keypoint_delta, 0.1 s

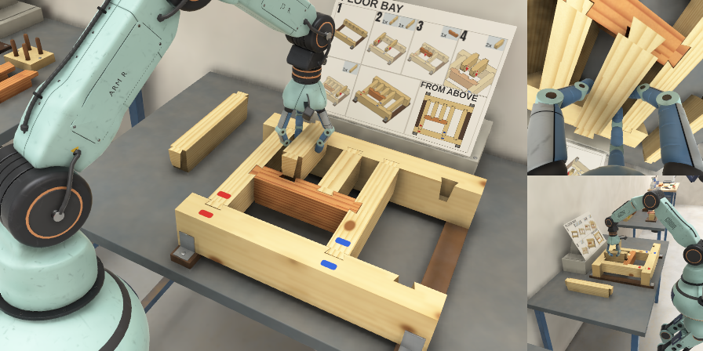R 103 664 954, 0 100 -7, -87 4 49, 44, tips 0 -41 147, 20 14 144, -18 15 144. Base. Camera 823, 2 62 78, 100 -3 0

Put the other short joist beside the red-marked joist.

R497509496492501515518499500t499525492i503485497m499484497 B500500500
